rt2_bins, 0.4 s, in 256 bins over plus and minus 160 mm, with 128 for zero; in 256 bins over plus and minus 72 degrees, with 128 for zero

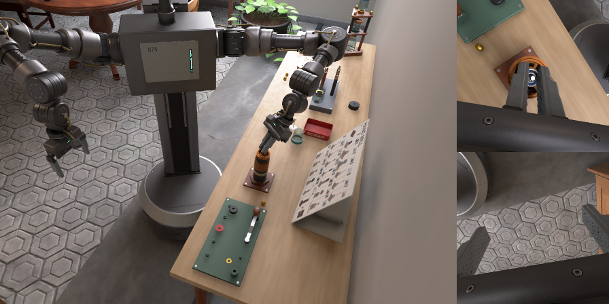R 457 -358 961, 0 0 -100, 83 -56 0, 110. L 434 317 914, 13 -49 -86, -97 -25 -1, 12. Base. Camera 1275 6 1764, -70 14 -70, 17 98 3

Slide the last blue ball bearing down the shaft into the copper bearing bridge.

0 128 128 128 128 128 128 0 128 128 118 128 128 128 228 128 128 128
